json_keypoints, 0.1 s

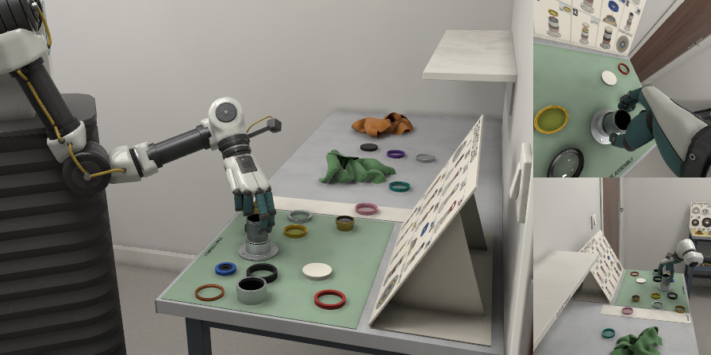R 445 -323 71, 0 1 -100, 17 -99 -1, 51, tips 15 14 124, 24 79 126, 6 79 125, -10 42 59, -22 41 53. Base. Camera 159 -1483 604, 24 91 -34, 96 -27 -3
{"arm": {"points": [445.0, -324.0, 191.3, 438.7, -288.4, 71.5, 450.8, -358.2, 71.1], "thumb": [15.3, 13.6, 124.3], "index": [23.9, 79.5, 125.5], "middle": [6.4, 79.5, 125.3], "ring": [-9.7, 41.7, 58.6], "little": [-22.0, 40.8, 53.1]}, "base": [0.0, 0.0, 0.000]}

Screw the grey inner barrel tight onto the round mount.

{"arm": {"points": [443.7, -323.9, 191.8, 423.2, -295.1, 71.7, 464.6, -353.0, 71.8], "thumb": [15.6, 13.8, 124.3], "index": [23.9, 80.2, 125.5], "middle": [6.4, 80.1, 125.2], "ring": [-9.7, 40.9, 63.7], "little": [-21.4, 39.8, 56.8]}, "base": [-0.1, -0.1, 0.000]}
